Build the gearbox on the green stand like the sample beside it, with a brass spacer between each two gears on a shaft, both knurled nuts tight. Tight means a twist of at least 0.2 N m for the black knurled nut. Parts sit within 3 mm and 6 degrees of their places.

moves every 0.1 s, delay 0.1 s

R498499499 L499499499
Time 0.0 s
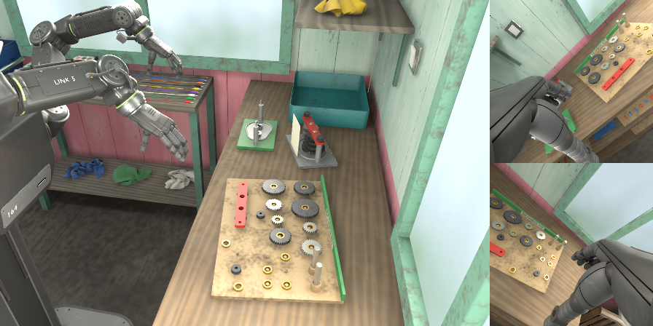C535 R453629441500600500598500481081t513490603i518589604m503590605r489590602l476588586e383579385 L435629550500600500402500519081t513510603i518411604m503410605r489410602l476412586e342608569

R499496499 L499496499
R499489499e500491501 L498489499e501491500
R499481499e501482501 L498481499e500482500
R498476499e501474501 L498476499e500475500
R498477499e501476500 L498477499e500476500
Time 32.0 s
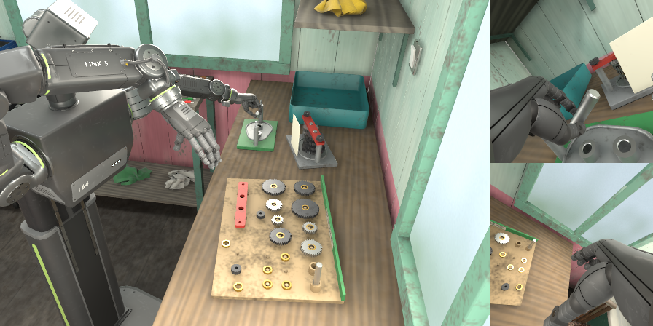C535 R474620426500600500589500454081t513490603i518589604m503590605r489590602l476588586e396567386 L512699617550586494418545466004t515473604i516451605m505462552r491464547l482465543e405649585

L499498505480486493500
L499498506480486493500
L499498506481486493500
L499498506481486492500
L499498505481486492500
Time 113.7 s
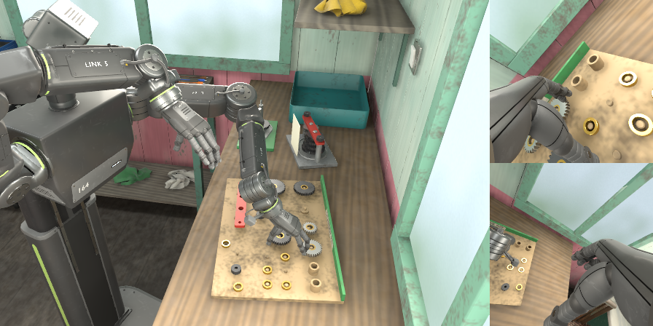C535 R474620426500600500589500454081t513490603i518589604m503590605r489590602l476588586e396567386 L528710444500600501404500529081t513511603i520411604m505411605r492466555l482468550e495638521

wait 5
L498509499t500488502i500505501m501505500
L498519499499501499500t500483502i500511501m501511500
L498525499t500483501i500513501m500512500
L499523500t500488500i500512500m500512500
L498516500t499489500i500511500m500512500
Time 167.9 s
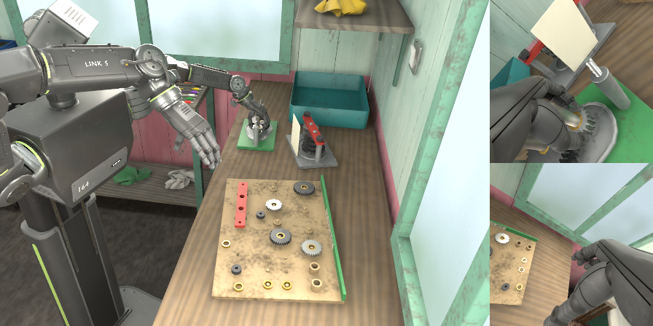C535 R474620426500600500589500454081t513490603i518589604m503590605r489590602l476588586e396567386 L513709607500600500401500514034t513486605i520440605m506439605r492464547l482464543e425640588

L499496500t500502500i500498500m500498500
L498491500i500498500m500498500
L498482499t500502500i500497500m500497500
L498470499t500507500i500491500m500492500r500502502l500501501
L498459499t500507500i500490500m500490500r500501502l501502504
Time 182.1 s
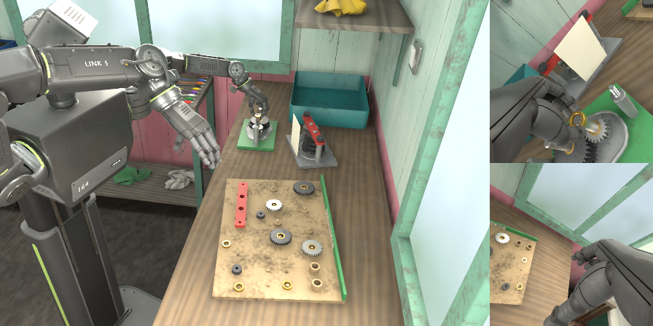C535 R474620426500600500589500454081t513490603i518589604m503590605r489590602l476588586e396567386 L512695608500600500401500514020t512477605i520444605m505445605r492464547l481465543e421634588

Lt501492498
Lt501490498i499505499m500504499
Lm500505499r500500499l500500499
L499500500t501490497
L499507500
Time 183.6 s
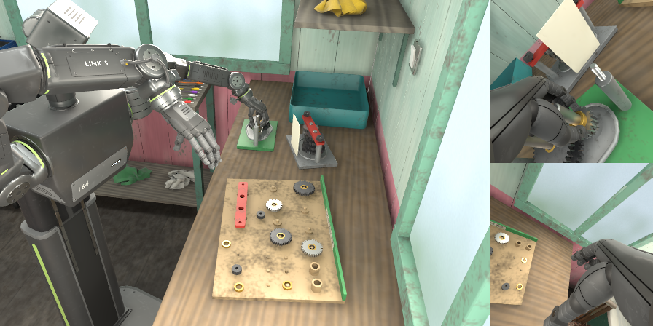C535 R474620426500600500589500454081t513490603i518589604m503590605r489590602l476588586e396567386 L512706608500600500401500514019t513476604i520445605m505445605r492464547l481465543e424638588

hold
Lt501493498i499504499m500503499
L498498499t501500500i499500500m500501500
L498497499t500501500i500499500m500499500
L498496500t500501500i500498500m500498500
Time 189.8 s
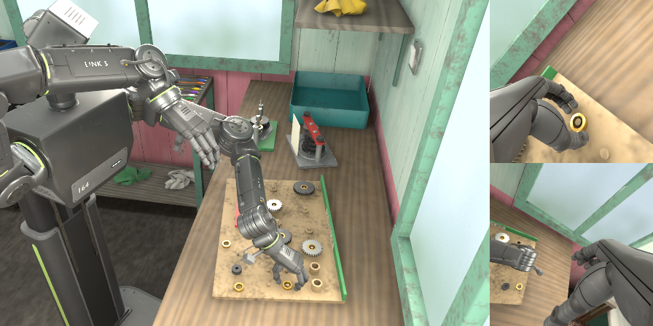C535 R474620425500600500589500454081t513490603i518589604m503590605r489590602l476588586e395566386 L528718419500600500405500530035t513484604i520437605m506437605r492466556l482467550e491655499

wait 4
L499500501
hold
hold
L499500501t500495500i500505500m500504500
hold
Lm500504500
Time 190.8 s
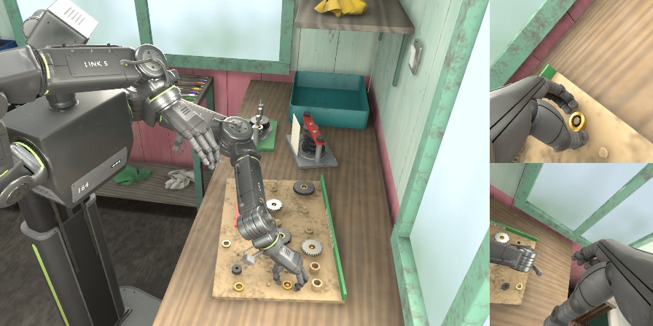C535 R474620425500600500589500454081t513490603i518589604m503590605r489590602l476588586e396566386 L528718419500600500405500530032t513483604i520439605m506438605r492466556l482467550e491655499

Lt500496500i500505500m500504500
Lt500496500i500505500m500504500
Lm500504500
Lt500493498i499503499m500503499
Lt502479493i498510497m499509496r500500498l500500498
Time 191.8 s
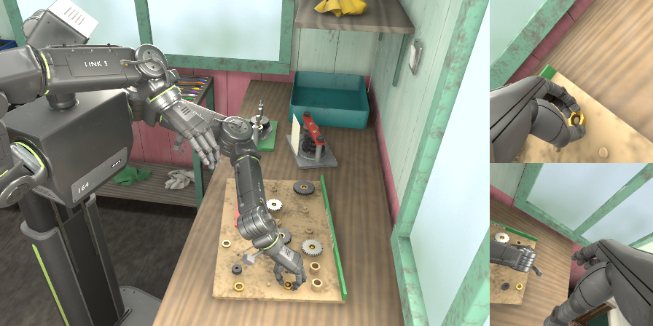C535 R474620426500600500589500454081t513490603i518589604m503590605r489590602l476588586e396566386 L528718420500600500405500530018t513476604i520446605m505445605r492466553l483467547e491655499

Lt500492498i499504499m500503499r500500498l500500498
Lt500493498r500500498
Lt501492498m500504499r500500498l500500498
Lt501490498i499505499r500500498
Lt501488497i499506499m500505498r499500498l500500498
L500499501t501486496i499507498m500506497r499499498l500499499
L500495501t501487496m500506498l500499499
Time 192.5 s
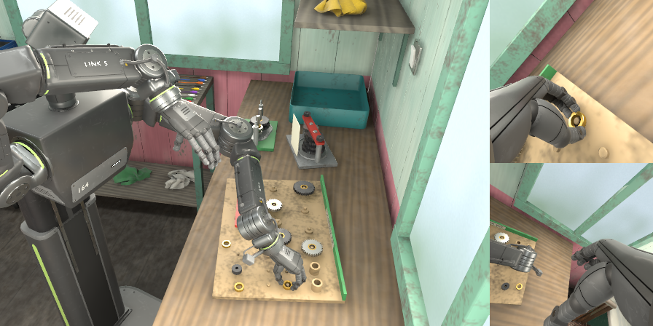C535 R474620425500600500589500454081t513490603i518589604m503590605r489590602l476588586e396566386 L528718420500600500405500530019t512477604i520446605m505445605r492466549l482466544e491655499

L499489502t501490497i499505498m500504498
L499481505t501488497m500505499r500499499l500499499e504489506
L498479513i499506498m500506498e506486514
L497482524500499500500t501484496i499508498m500507498
L496486538t501484495m500507497r500499500
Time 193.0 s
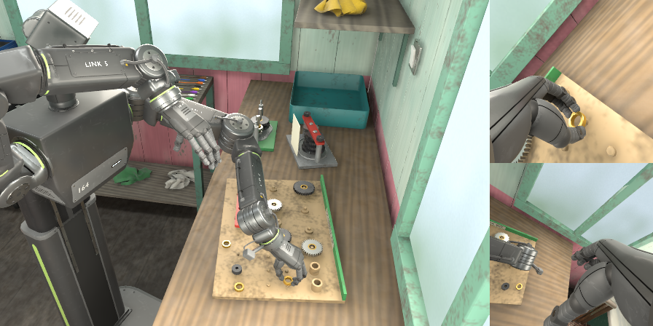C535 R474620425500600500589500454081t513490603i518589604m503590605r489590602l476588586e395566386 L528714421500600500405500530019t513477604i520445605m505445605r491465547l482465543e492652502

L496488552500498500500i499509498m500508497
L496488562t501486496
L495489568500498500500i499508498m500507497
L495489571t501488497i498507498m500507498e491487566
L495489572t501489497i498506498m500506498e486485567
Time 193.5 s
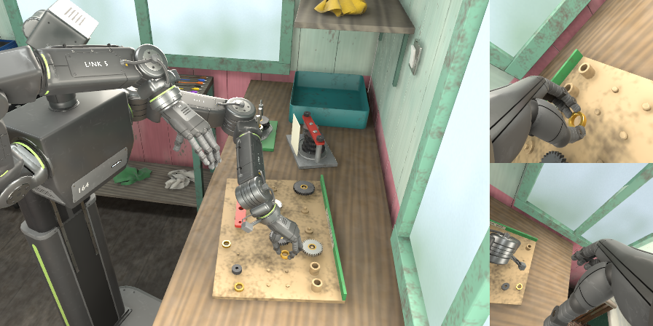C535 R474620426500600500589500454081t513490603i518589604m503590605r489590602l476588586e395566386 L527709441501600500404501528019t512476604i520446605m505445605r492464547l482465542e493649522

L494488573500498500500t501490497m500505498e481484565
L494488573t501491498i499505499
L494488573
L494488573501498501500t501490498m500504499
L494488572
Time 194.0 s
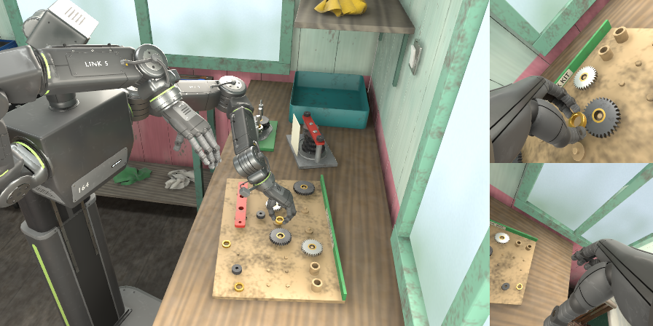C535 R474620426500600500589500454081t513490603i518589604m503590605r489590602l476588586e396566386 L525705470501600499403501526020t512477604i520446605m505445605r492464547l482465542e485643549

L494488572501498500500
L494488572500498500500t501491498
L494488572500498500500t501493498i500504499m500503499
L494488572l500500501
L495488571501498500500t501494499i500503499r500500501l500501501
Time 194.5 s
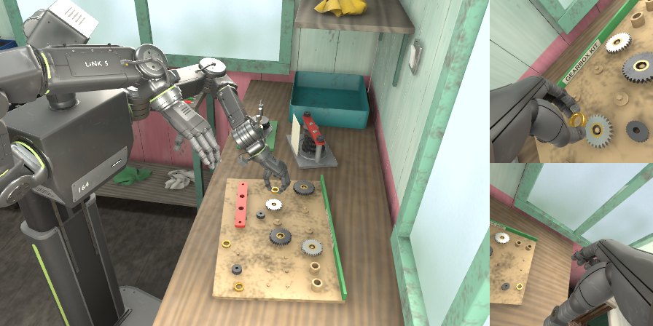C535 R474620426500600500589500454081t513490603i518589604m503590605r489590602l476588586e396567386 L523700499501600499403501524020t512477604i520446606m505445605r492464547l482465542e467637571

L495488571
L495488571501498500500t501493499i499504499l501501501e449487526
L494488572500498500500
L494488572500498500500t501493498
L494489572500498500500
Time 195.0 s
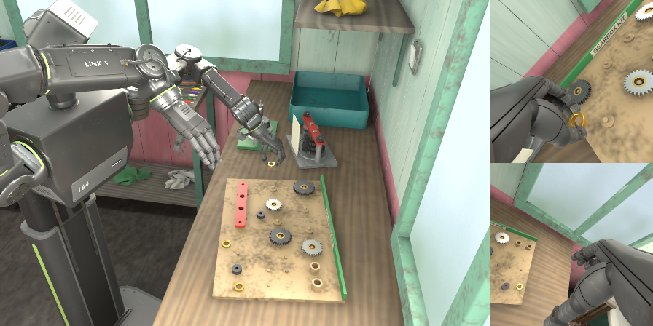C535 R474620426500600500589500454081t513490603i518589604m503590605r489590602l476588586e396567386 L521696528500600500402500522020t513478605i520446605m505445605r492464548l482466544e446630583

L494488572t501494499i499503499r500501501
L494488571500498500500e466489506
L495487571t500492498i499504499e469494505
L494488572501498500500r500500499
L494488572501498500500
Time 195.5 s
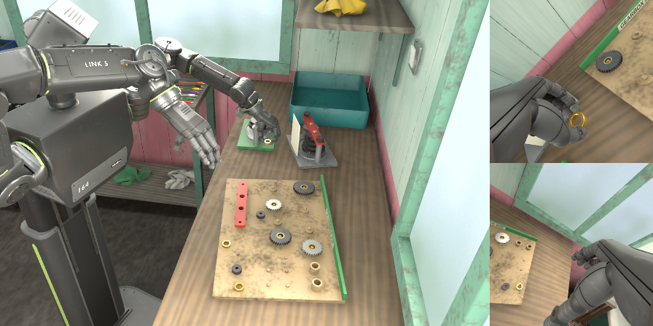C535 R474620426500600500589500454081t513490603i518589604m503590605r489590602l476588586e396567386 L520692557500600499402500519020t513478605i520445605m505445605r492465549l482466544e430626587

L494489572m500504499
L494490571t501492498i500505498l500499499
L494493572500498499500r500499499
L494496572m500504498
L494499572t501491498i499505499m500505498
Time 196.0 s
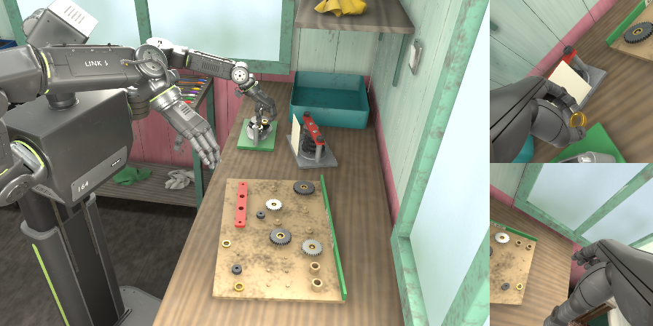C535 R474620426500600500589500454081t513490603i518589604m503590605r489590602l476588586e396566386 L518688587500600499401500517020t513477604i520446605m505445605r492465548l482465543e423627588

L494501570501498500500t501489497
L495502565t501488497i499506499m500505498
L495502556
L496503543t501489497
L497504530t501490497
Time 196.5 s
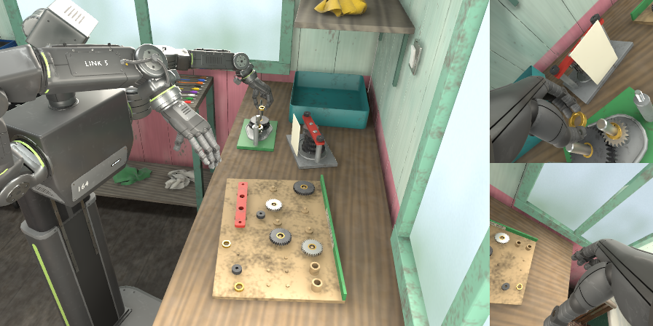C535 R474620426500600500589500454081t513490603i518589604m503590605r489590602l476588586e396566386 L516689615500600499401500514019t513477604i521446605m505445605r492464547l482465543e428633588

L498505518t501491498i499505499m500504499
hold
L498501503501499500500
Lt501492498i499504498
Lt501493499m500503499
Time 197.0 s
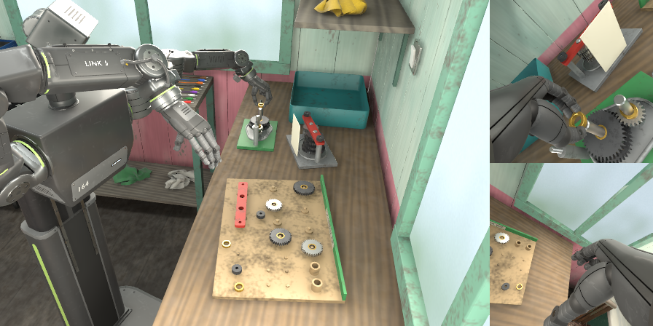C535 R474620426500600500589500454081t513490603i518589604m503590605r489590602l476588586e396566386 L516690623500600500401500514019t513477604i521446606m506445605r492464547l482465543e433635587

Lt501494499i499503499
Lt501492498i499504499r500500501l500500501
Lt501490497i499505499m500504498
Lr499500500l500500499
L498499498l500500499
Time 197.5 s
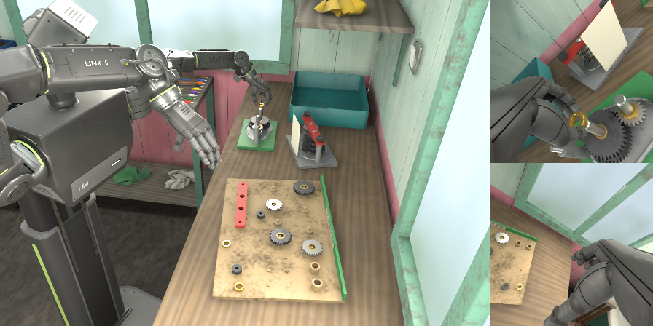C535 R474620426500600500589500454081t513490603i518589604m503590605r489590602l476588586e396566386 L516690623500600500401500514020t513477604i520446605m506445605r492464548l482465544e432635587

Lt501489497i499506498m500506498r500500499
Lt501487497i498507498
hold
Lm499506498
Li499507498
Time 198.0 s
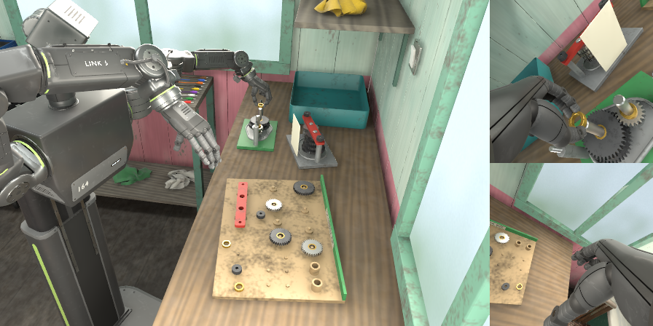C535 R474620426500600500589500454081t513490603i518589604m503590605r489590602l476588586e396566386 L515690623500600500401500513019t513477604i520446605m506445605r492464547l481465543e432635587

Lt501488497
L498500499t501489497m500505498
L498502499i499506498
L498504500
L498505500
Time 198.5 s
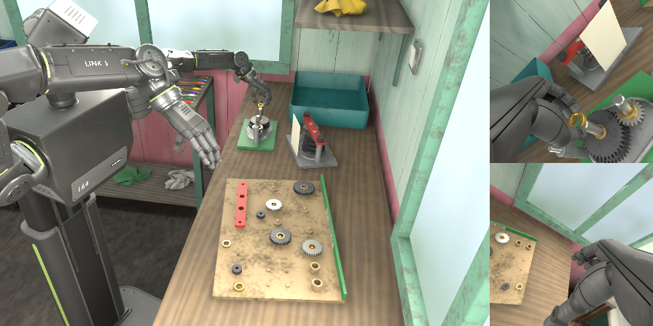C535 R474620426500600500589500454081t513490603i518589604m503590605r489590602l476588586e396566386 L515691623500600500401500514019t513477604i520446605m505445605r492464547l481465543e432635587

L498505500
L498505499
L499505499
L499505499t500488496i499507498
hold
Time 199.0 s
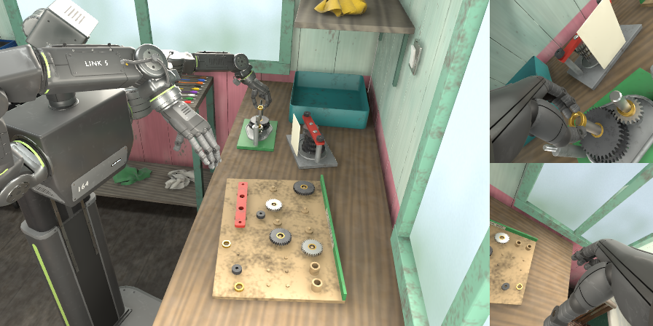C535 R474620426500600500589500454081t513490603i518589604m503590605r489590602l476588586e396566386 L515694623500600500401500513019t513477604i520446605m505445605r492464547l481465543e432636587

hold
L498500499t501487497m500506498
Lt501485496i499508498m500507498
Lt501484496
hold
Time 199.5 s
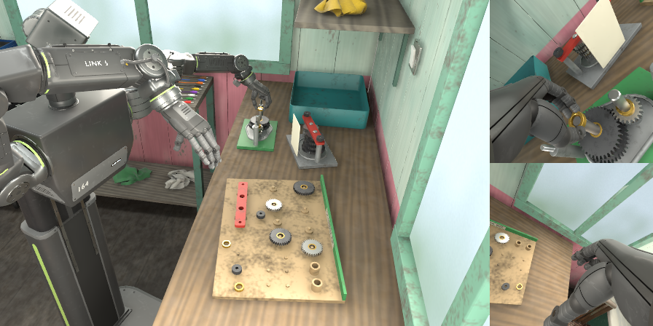C535 R474620426500600500589500454081t513490603i518589604m503590605r489590602l476588586e396566386 L515695623500600500401500514019t512477604i520446605m505445605r492464547l481465543e432636587

L498503499t501487496
L498510499t501489497i499507498m500506497
L497518499t501490498i499506499m500505498
L497524499t501491498i499505499
L497525499
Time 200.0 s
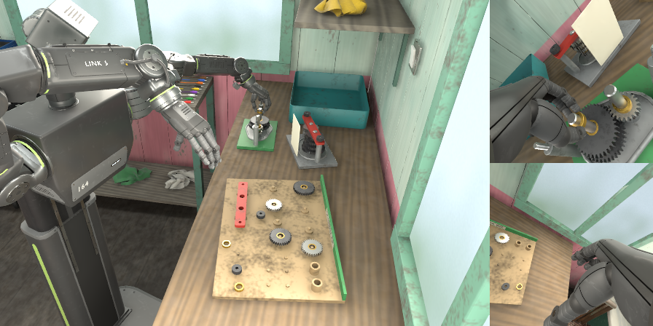C535 R474620426500600500589500454081t513490603i518589604m503590605r489590602l476588586e396566386 L515698623500600500401500513019t512477604i520446605m505445605r492464547l481465543e433637587

L497522499t501492498m500504499
L498514499t501493498i499504499m500503499
L498507499l501500501
Lt501494499i500503499r500500501
Lt501493499
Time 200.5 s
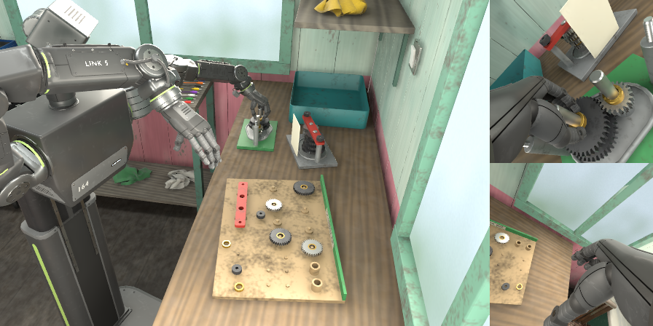C535 R474620426500600500589500454081t513490603i518589604m503590605r489590602l476588586e396566386 L514706622500600500401500514020t512478604i520446606m505445605r492464547l482465543e434640586

Lt501492499i499504499
Lt501491498
Lt500494498i499503499
Lt500498500i500501500m500501500
L499498499t500501500i501500500m500499500
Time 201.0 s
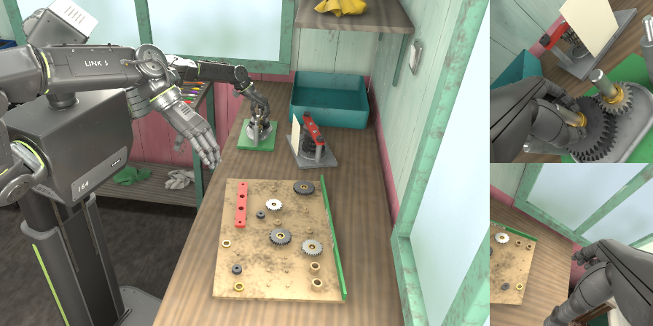C535 R474620426500600500589500454081t513490603i518589604m503590605r489590602l476588586e396566386 L514706622500600500401500514020t512478604i520446605m505445605r492464548l482465544e434641586

L499497499t500501500i501499500
L498495499t500502500i500498500m500498500
L498487499t500502500i500497500m500497500
L498477499t500505500i500493500m500494500r500501501l500500501
L500466496t500510500i500489500m500489500r500502503l500501503
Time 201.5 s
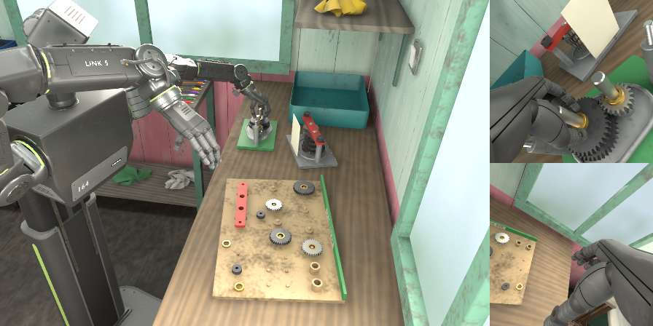C535 R474620426500600500589500454081t513490603i518589604m503590605r489590602l476588586e396566386 L514704622500600500401500514026t512481605i520443606m505442605r492464548l482465544e434640586

L501459491t500514500i500485500m500485500r500501502
L505462480t500517500i500483500m500483500r500500502l500501504
L509469468500501500500t500518500i500482500m500483500r500500502l500501503
L515479454i499489500m500488500
L518486444i499494499r500500502l501501502
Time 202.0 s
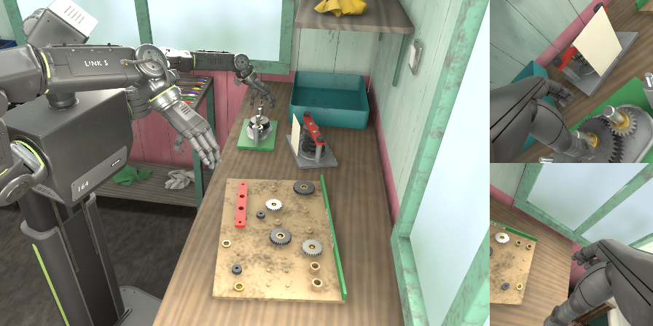C535 R474620426500600500589500454081t513490603i518589604m503590605r489590602l476588586e396566386 L516691618500600500401500514067t512500605i521420606m505421606r492465552l482467548e429634588

L521492437
L522496434r500500502
L522500433499501499500e512494498
L522503432
L522506432r500501501
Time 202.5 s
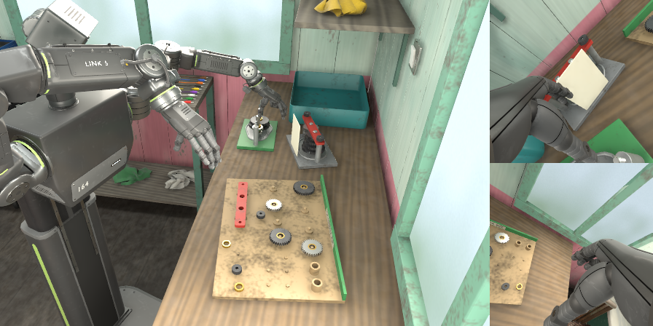C535 R474620426500600500589500454081t513490603i518589604m503590605r489590602l476588586e396566386 L526688591500600501401500514079t512507604i520415605m505415605r492466555l482468550e430628587

L521509432499501500500
L522511433
L521512433
L522512434
L521513433500501500500
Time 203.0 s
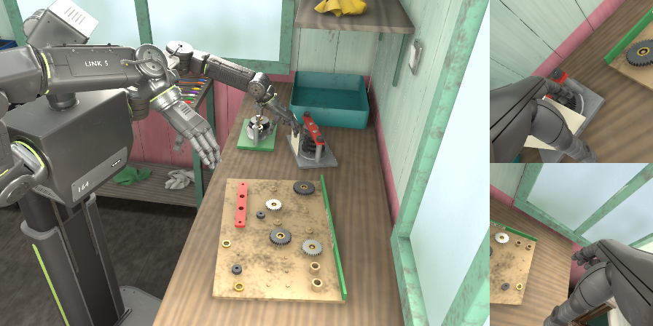C535 R474620426500600500589500454081t513490603i518589604m503590605r489590602l476588586e396567386 L535692564500600500401500516079t512507604i520414605m505415605r492467555l483468550e441628585

L522513433
L522513434
L521514434
L521515435500501499500
L519518440
